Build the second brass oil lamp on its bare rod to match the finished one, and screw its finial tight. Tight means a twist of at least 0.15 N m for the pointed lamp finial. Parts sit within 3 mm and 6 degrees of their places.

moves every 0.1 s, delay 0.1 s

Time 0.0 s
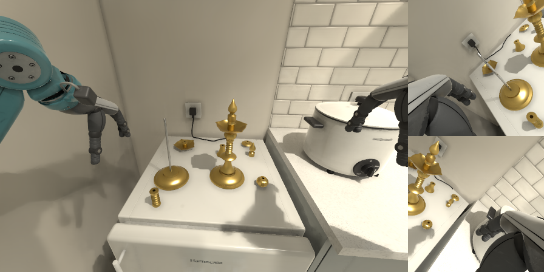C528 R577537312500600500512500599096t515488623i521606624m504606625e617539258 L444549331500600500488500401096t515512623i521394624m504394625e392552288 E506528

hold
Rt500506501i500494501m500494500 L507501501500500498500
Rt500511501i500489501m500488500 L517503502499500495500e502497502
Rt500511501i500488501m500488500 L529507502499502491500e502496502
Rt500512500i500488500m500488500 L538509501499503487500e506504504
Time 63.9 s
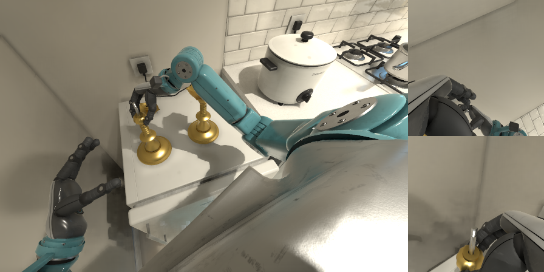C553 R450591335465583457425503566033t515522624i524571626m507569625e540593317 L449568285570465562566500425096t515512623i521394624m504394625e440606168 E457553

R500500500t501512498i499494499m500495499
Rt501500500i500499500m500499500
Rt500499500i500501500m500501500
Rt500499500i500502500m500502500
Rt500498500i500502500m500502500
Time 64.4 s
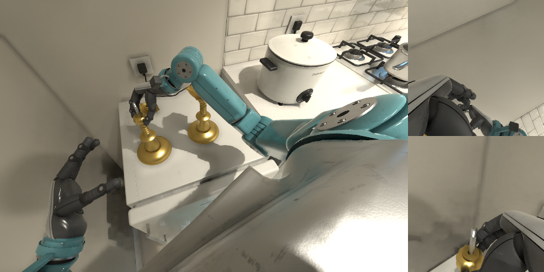C553 R450591335465583457425503566036t515520624i524572626m506571626e540593317 L449568285570465562567500425096t515512623i521394624m504394625e440606168 E457553

Rt500498500i500503500m500503500
Rt500492500i500507500m500509500
Rt500491500i500509500m500512500
Rm500509500
hold
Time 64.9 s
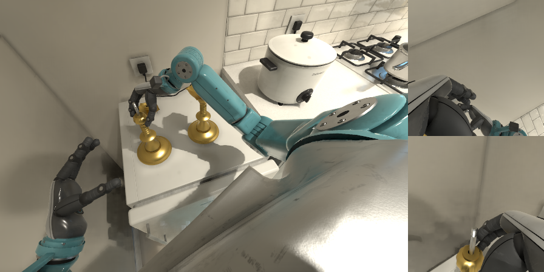C553 R450591335465583457425503566051t515514625i524579626m506580626e540593317 L449568285570465562567500425096t515512623i521394624m504394625e440606168 E457553

hold
hold
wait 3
Re510492510
Re521481521
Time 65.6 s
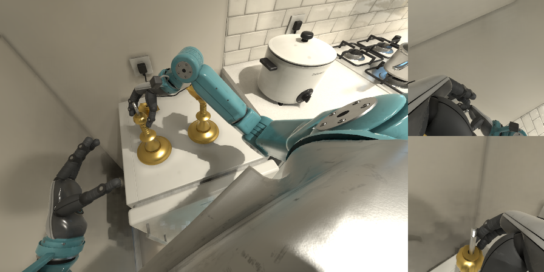C553 R450591335465583457425503566058t515510624i524583626m507584626e540593317 L449568285570465562567500425096t515512623i521394624m504394625e440606168 E457553

Re526473526
Re524470525
Re521469522
Re518468520
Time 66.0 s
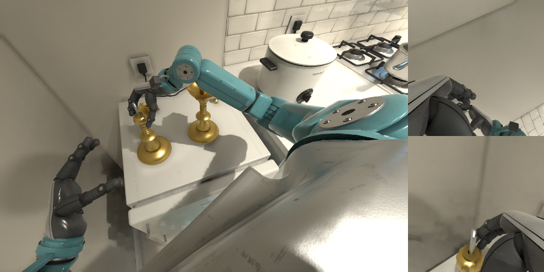C553 R450591335465584458425503566058t515510624i524583626m506584626e550582327 L449568285570465562567500425096t515512623i521394624m504394625e440606168 E457553

R500500500e515467519
Re512468517
Re509469514
Re507469512
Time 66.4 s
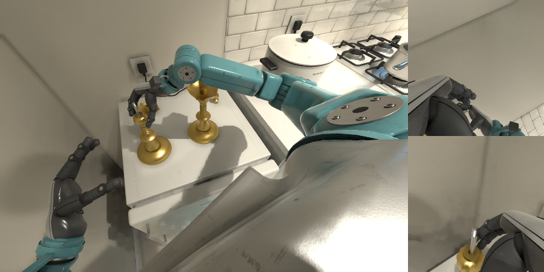C553 R450591335465584457425503566058t515510624i524583626m506584626e556569335 L449568285570465562567500425096t515512623i521394624m504394625e440606168 E457553

Re505471510
Re504472509
Re502472508
Re501473507
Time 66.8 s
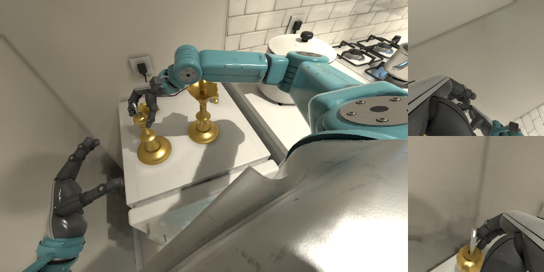C553 R450591335465583457425503567058t515510624i524583626m506584626e558557339 L449568285570465562567500425096t515512623i521394624m504394625e439606168 E457553

Re499474506
Re499475505
Re498475504
Re496476503
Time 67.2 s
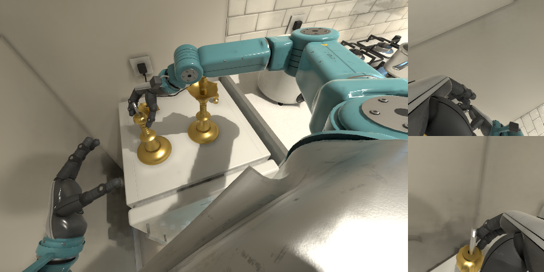C553 R450591335465583457425503567058t515510624i524583626m506584626e558545342 L449568285570465562567500425096t515512623i521394624m504394625e439606168 E457553

Re495474503
Re494474502
Re494476501
Le502501500
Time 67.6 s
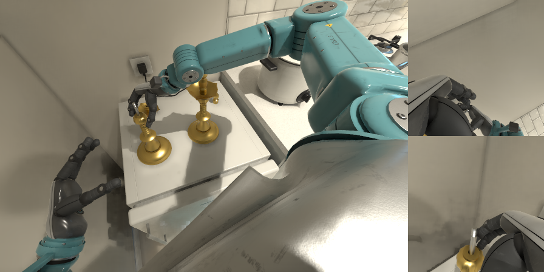C553 R450591335465583457425503566058t515510624i524583626m506584626e556535343 L449568285570465562567500425096t515512623i521394624m504394625e439606168 E457553

Re498494500
R501501500
R500499500
hold
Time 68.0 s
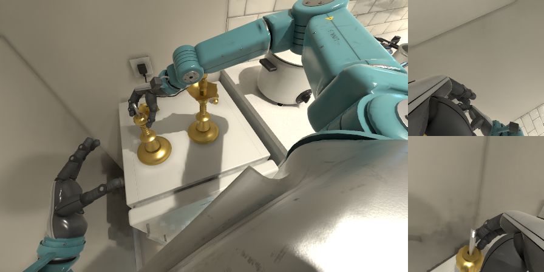C553 R450592336465583457425503566058t515510624i524583626m506584626e555531343 L448568285570465562567500425096t515512623i521394624m504394625e439606168 E457553

R501498502
R506492510501501499500
R509484518502503499500
R505475525503507497500
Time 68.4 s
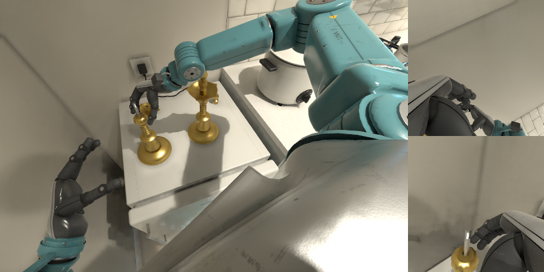C553 R452589338465584458426503567058t515510624i524583626m506584626e557531343 L448568285570465562567500425096t515512623i521394624m504394625e440606168 E457553

R498468529505511495500
R489467528506514493500e484478499
R483470525506516492500
R478476524507517492500
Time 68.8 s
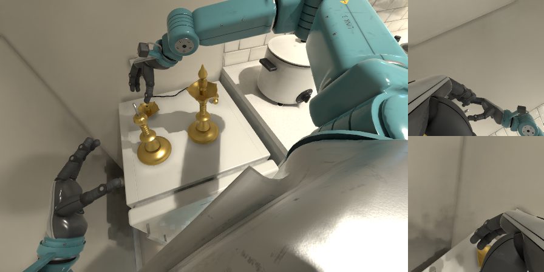C553 R450576350466589470439503579058t515510624i524583626m506584626e555524342 L449568285570465562567500425096t515512623i521394624m504394625e439606168 E457553

R475482525507516492500
R472493527506516492500
R472503528505517493500e452492495
R478514525503518495500e458497494
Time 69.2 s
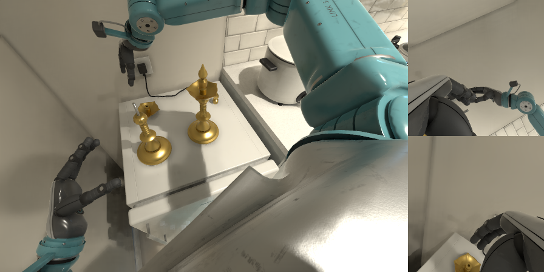C553 R439571362472595485460502592058t515510624i524583626m506584626e539516342 L449568285570465562567500425096t515512623i521394624m504394625e439606169 E457553

R485521521502519497500
R491529518502519499500
R495535517502519500500
R499541517501519501500
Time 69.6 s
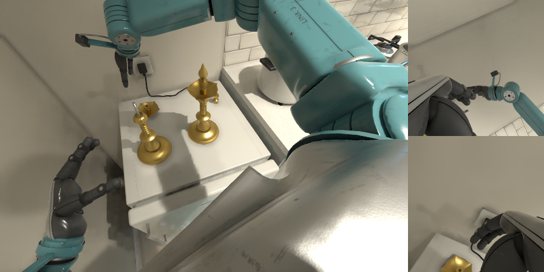C553 R434580371473596495486501599058t515510624i524583626m506584626e523518340 L449568285570465562567500425096t515512623i521394624m504394625e440606169 E457553

R502546518501519501500
R506550517501519502500e481526496
R509552516501519502500
R512551515501518502500
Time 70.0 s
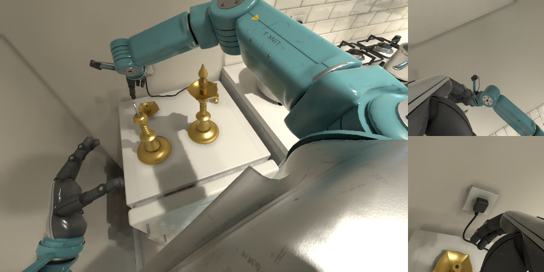C553 R435600379471596504515500599058t515510624i524583626m506584626e514529339 L449568285570465562567500425096t515512623i521394624m504394625e440607168 E457553

R513547514501516501500
R512537512501512501500
R510526508501508500500
R506513504
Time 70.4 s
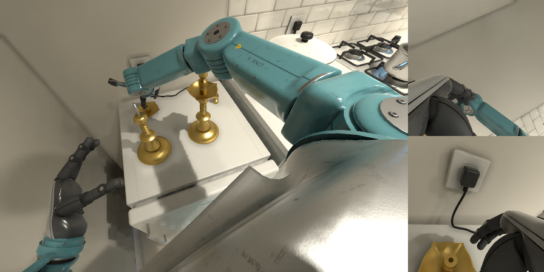C553 R440618385471595511535500594058t515510624i524583626m506584626e510541337 L449568285570465562567500425096t515512623i521394624m504394625e440606168 E457553

R502504501500501500500
hold
hold
R494508503t500505500i500497500m500496500
R487516506t500506500i500496500m500495500
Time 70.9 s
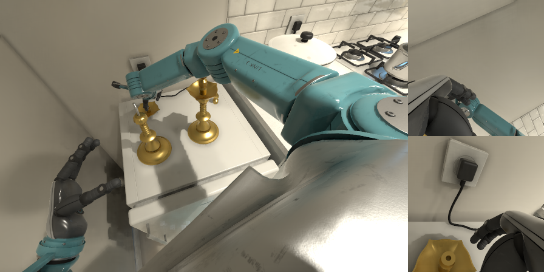C553 R441621385471595511537500593058t515510624i524583626m506584626e509544337 L449568285570465562567500425096t515512623i521394624m504394625e439606168 E457553

R485519505i500496500m500494500
R487516504t500504500i500495500m500494500
R490512504t500504500i500494500m500494500
R493508503t500504500i500494500m500494500
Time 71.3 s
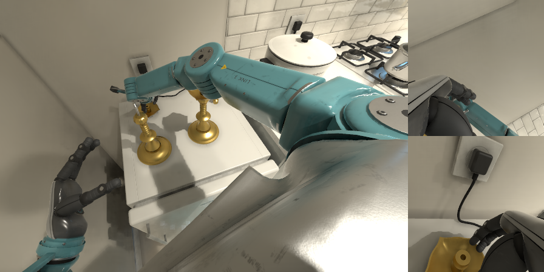C553 R436628387471595511537500593047t515516625i524578626m506577626e501552330 L449568285570465562567500425096t515512623i521394624m504394625e440606168 E457553

R497505501t500504500i500494500m500494500
Rt500504500i500493500m500494500
Rt500504500i500493500m500494500
R500500500t500505500i500493500m500494500
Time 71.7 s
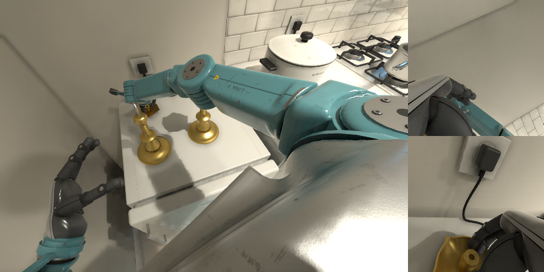C553 R434630388471595511537500593035t515520625i524571626m506570626e498555327 L449568285570465562567500425096t515512623i521394624m504394625e439606168 E457553

Rt500505500i500493500m500494500
Rt500505500i500493500m500494500
Rt500505500i500493500m500494500
Rt500505500i500498499m500494499
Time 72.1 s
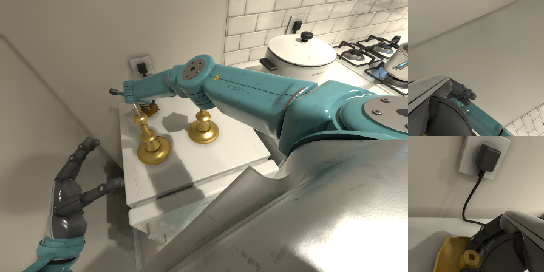C553 R434630388471595512537500593022t515526625i524563626m506563626e498555327 L449568285570465562567500425096t515512623i521394624m504394625e439606168 E457553

Rt500502500i499496499m500498499
Rt501508498i499494498m500496498
Rt501514496i498490497m499494497
Rt501513496
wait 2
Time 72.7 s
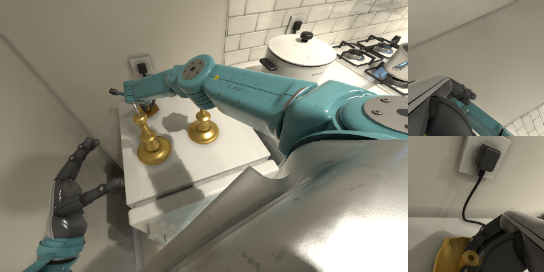C553 R434630388471595511537500593017t515528624i524560626m506560626e498555327 L449568285570465562567500425096t515512623i521394624m504394625e439606168 E457553

hold
R500496499t502513496
R500490499
R501481498t502514496i498490497m500494497e506481511
